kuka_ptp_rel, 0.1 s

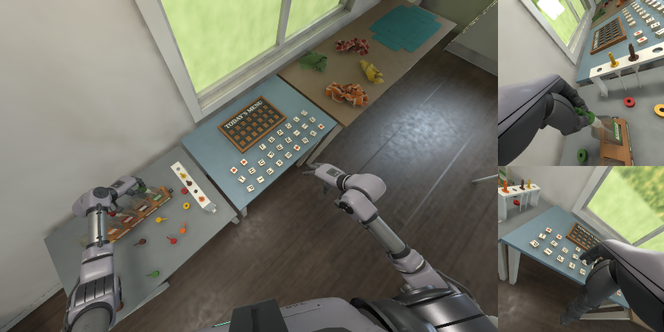R joints -27 41 131 35 -58 1, 350 -330 1092, 0 0 -100, 91 42 0, 96, tips 15 -12 123, 26 105 124, 5 106 125, -16 106 122, -40 102 103. L joints 13 33 70 63 -57 -51, 513 463 983, 5 -4 -100, -86 50 -7, 3, tips 15 -36 124, 21 -56 126, 5 -51 125, -12 -43 56, -28 -40 51. Torso joints 702. Base. Camera 215 -11 1789, 35 -7 -93, -20 -98 0

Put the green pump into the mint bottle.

L: PTP_REL {A1 0.31, A2 -0.33, A3 -0.91, A4 0.02, A5 0.27, A6 -0.70}
L: GRIP(0.0)
L: SET_thumb({thumb_x 0.0, thumb_y 4.4, thumb_z 1.9})
L: SET_index({index_x 0.0, index_y -1.2, index_z 0.8})
L: SET_middle({middle_x 0.0, middle_y -1.1, middle_z -0.6})
